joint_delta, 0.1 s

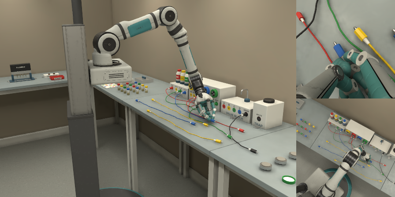R joints -7 63 95 -66 45 -32, 596 -100 25, 7 -64 -77, -9 76 -64, 20, tips 0 31 93, 8 -5 147, -3 -8 129, 7 -12 111, -10 -3 148. Torso joints 767. Base. Camera -125 -1477 578, 25 93 -27, 96 -27 -3

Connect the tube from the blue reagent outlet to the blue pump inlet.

R503502494471487485503t500497507i495501497m495497494r503498494l506500497 B500500500
